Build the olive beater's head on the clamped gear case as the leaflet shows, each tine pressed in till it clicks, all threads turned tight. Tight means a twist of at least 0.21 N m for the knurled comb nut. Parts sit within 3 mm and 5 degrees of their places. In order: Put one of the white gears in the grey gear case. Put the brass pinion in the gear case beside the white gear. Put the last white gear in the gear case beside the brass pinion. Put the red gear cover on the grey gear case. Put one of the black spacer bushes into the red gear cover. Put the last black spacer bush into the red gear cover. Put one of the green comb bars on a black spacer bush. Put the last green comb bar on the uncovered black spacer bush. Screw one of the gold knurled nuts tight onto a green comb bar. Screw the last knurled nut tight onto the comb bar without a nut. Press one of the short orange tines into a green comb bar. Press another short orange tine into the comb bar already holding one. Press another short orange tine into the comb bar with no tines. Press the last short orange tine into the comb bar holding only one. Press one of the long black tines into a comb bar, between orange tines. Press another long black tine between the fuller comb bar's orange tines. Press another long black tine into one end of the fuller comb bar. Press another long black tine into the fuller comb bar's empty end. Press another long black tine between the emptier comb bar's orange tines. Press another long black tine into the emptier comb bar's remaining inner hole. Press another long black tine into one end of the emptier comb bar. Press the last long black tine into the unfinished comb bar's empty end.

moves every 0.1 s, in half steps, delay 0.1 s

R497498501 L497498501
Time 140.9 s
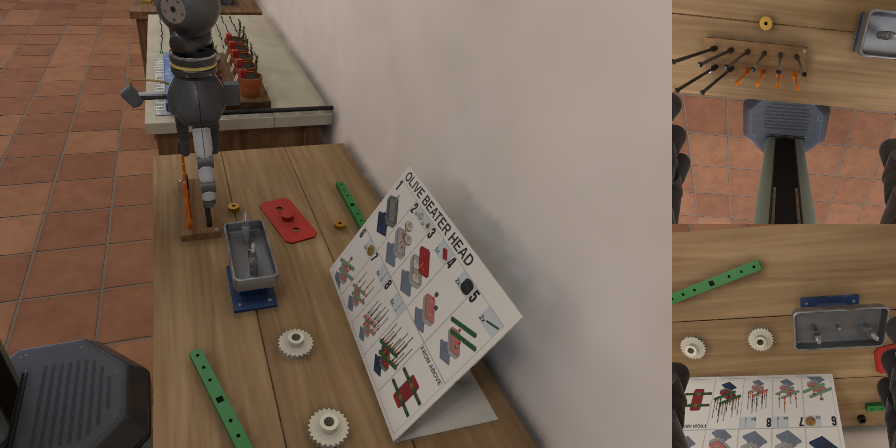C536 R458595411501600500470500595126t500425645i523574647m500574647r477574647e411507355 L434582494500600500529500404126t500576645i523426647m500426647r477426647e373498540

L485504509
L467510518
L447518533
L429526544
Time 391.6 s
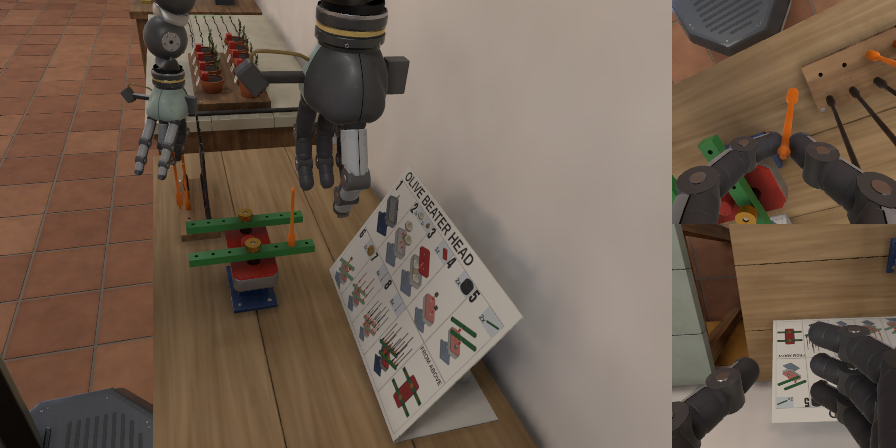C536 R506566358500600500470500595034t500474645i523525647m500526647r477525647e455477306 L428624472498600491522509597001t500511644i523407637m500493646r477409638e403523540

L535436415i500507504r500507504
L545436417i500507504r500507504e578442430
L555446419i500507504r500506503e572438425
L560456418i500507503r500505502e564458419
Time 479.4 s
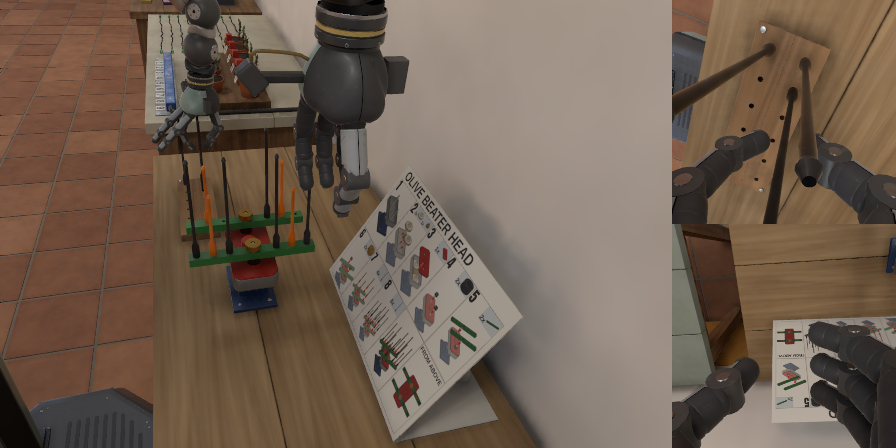C536 R506566358500600500470500595034t500474645i523525647m500526647r477525647e455477306 L428646527493600495584509554019t500519645i523398629m500483647r477397629e380524550

L500498496
hold
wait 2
Lt500496500m500505500
Lt500494500m500506500
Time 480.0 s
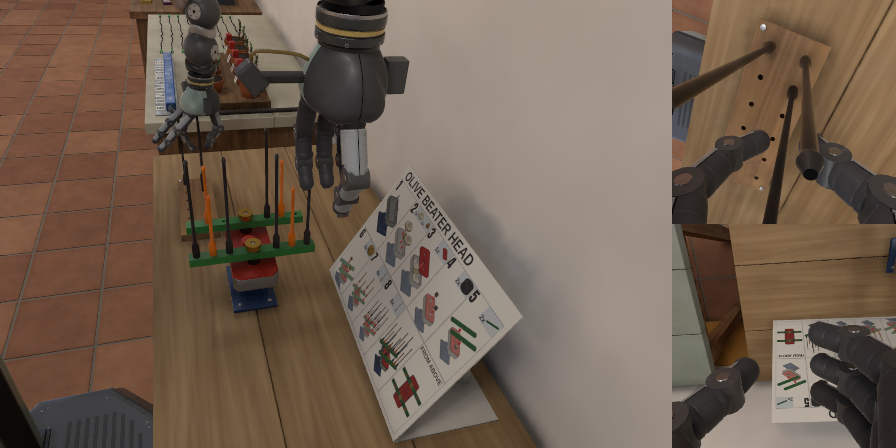C536 R506566358500600500470500595034t500474645i523525647m500526647r477525647e455477306 L428645527493600495584509554019t500519645i523398629m500483647r477397629e381524550

L498496499m500506500
Lt500494499m500507499
L498498499t500494499m500507499
Lt500495500m500506500
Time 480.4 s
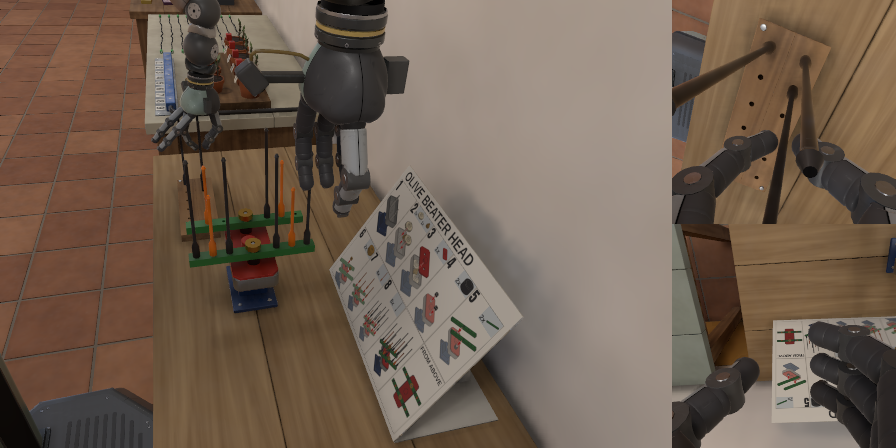C536 R506566358500600500470500595034t500474645i523525647m500526647r477525647e455477306 L428645527493600495584509554007t500514645i523398629m500489647r477397629e381524550

Lt500499500m500501500
Lt500497499i500502502m500506497r500501501
Lt500494497i500504504m500511494r500504504
Li500506505m500512494r500507506
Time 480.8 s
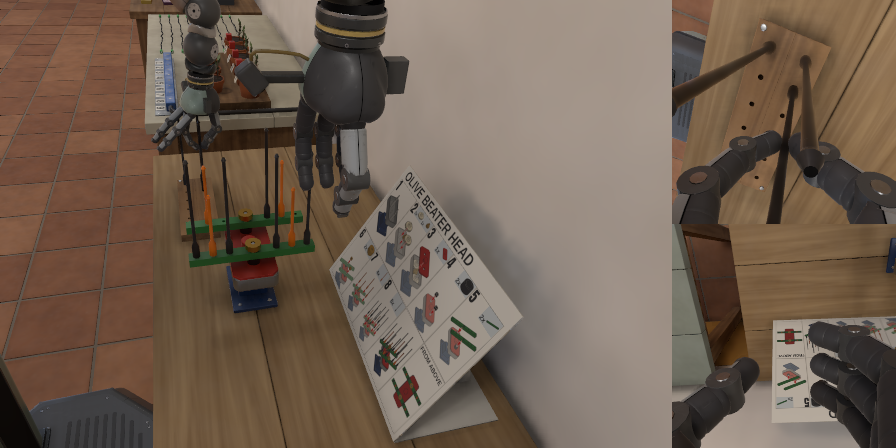C536 R506566358500600500470500595034t500474645i523525647m500526647r477525647e455477306 L428645527493600495584509554002t500512645i523398630m500492647r477398629e380524550

Lt500492497i500506505m500512495r500507506
Li500506505r500506505
Li500506505r500507505
Li500507505r500506505
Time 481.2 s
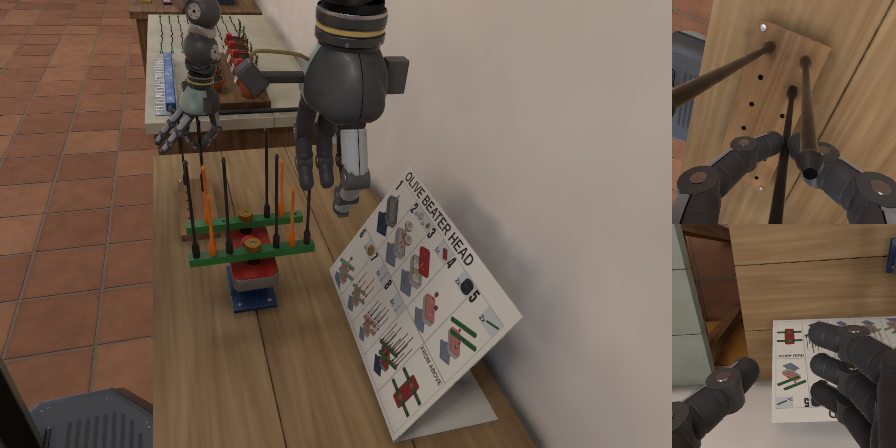C536 R506566358500600500470500595034t500474645i523525647m500526647r477525647e455477306 L428645527493600495584509554001t500511645i523404635m500492647r477405636e381524550

L498490499
L498476499r500504502
L501460494500502500500i500505503r500502501
L504444482500504500500
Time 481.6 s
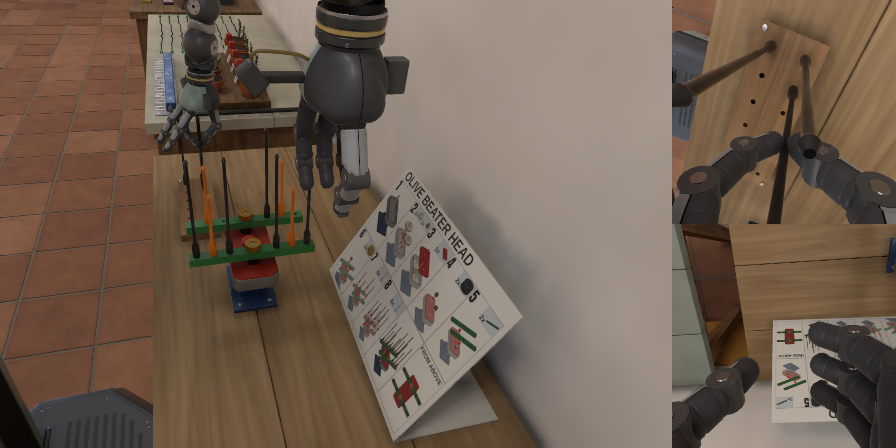C536 R506566358500600500470500595034t500474645i523525647m500526647r477525647e455477306 L428642527493600495584509553001t500511645i523411640m500492647r477413641e379523550

L510436463500512500500i500505503
L519436440500526500500
L526438424500538500500
L530442417501544498500i500502501
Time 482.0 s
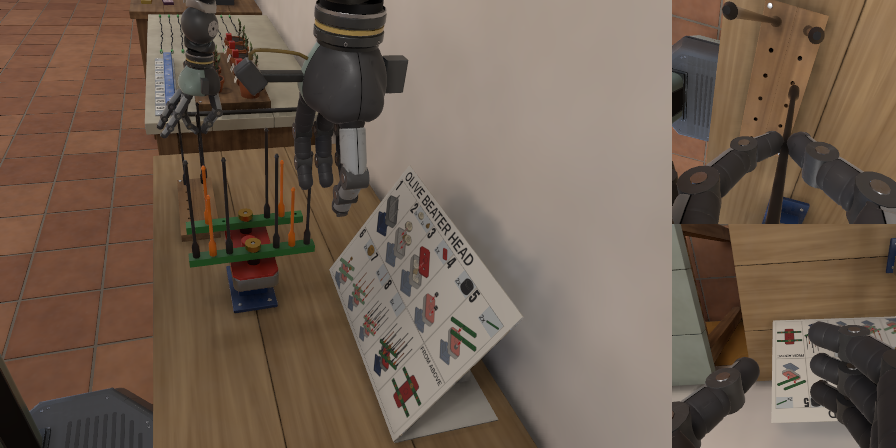C536 R506566358500600500470500595034t500474645i523525647m500526647r477525647e455477306 L431629517492600496591508541001t500511645i523416642m500492647r477415643e380519550

L530446415501548498500e566472475
L530446417500552500500e575466471
L530446415500556500500i500502501
L530448415500556500500
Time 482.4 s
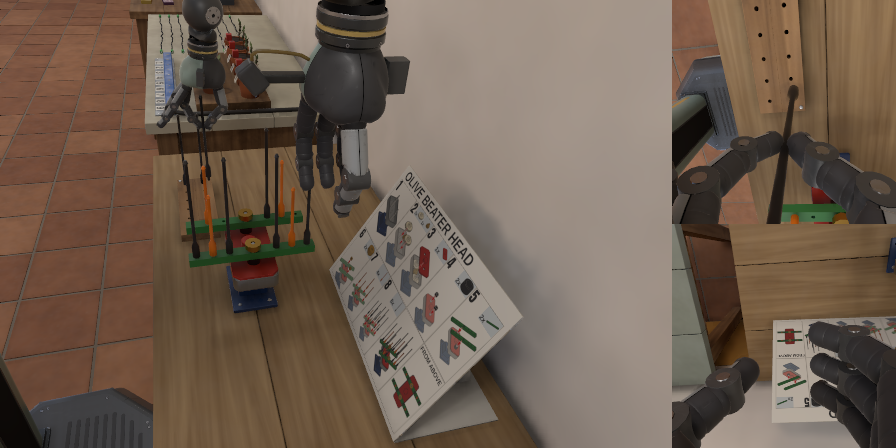C536 R506566358500600500470500595034t500474645i523525647m500526647r477525647e455477306 L438617499493600500600507504001t500511645i523417643m500492647r477416643e394513545

L530450415500556500500e579466448
L533450414500558500500e579446439
L533456414499556502500e576446431
L533460409499552502500e573456423
